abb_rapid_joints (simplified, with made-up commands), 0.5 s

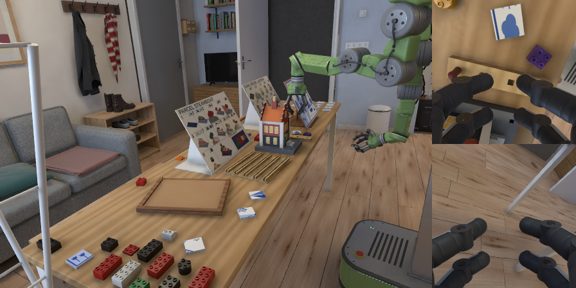R joints 80 -39 52 22 112 -66 -70, 322 -364 636, 88 -22 -42, 5 -84 55, 29, tips 18 -23 147, 18 22 147, -18 22 147, -18 -22 147. L joints -21 3 86 5 37 -115 82, 537 25 902, 1 1 -100, -93 -38 -2, 20, tips 18 19 146, 18 -18 146, -18 -18 146, -18 18 146. Torso joints 713. Base. Camera -82 1417 1278, 61 -72 -34, -78 -63 -7
T_ROB_R: MoveAbsJ [79.8,-39.0,51.8,22.4,112.3,-65.9,-69.9], v10, fine, tool0;
T_ROB_R: g_MoveTo 29.4;
T_ROB_R: Set_thumb [18.4,-23.0,146.5];
T_ROB_R: Set_index [18.4,22.4,146.6];
T_ROB_R: Set_middle [-18.4,22.4,146.6];
T_ROB_R: Set_ring [-18.4,-22.4,146.6];
T_ROB_L: MoveAbsJ [-21.2,3.2,86.4,5.0,37.5,-115.3,81.6], v10, fine, tool0;
T_ROB_L: g_MoveTo 20.4;
T_ROB_L: Set_thumb [18.3,18.6,146.0];
T_ROB_L: Set_index [18.4,-17.8,146.1];
T_ROB_L: Set_middle [-18.4,-18.2,146.1];
T_ROB_L: Set_ring [-18.4,18.1,146.2];
Set_torso [712.7];
Set_base [0.0,0.0,0.0];

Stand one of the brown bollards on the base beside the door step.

T_ROB_R: MoveAbsJ [80.0,-39.1,51.8,22.4,112.3,-66.1,-69.8], v10, fine, tool0;
T_ROB_R: g_MoveTo 29.9;
T_ROB_R: Set_thumb [18.4,-22.9,146.6];
T_ROB_R: Set_index [18.4,22.7,146.7];
T_ROB_R: Set_middle [-18.4,22.7,146.7];
T_ROB_R: Set_ring [-18.4,-22.8,146.7];
T_ROB_L: MoveAbsJ [-18.0,26.9,61.3,0.8,34.4,-107.3,126.4], v300, fine, tool0;
T_ROB_L: g_MoveTo 23.8;
T_ROB_L: Set_thumb [18.3,20.0,146.4];
T_ROB_L: Set_index [18.4,-20.1,146.8];
T_ROB_L: Set_middle [-18.4,-20.4,146.7];
T_ROB_L: Set_ring [-18.4,20.3,146.9];
Set_base [0.0,0.2,0.0];
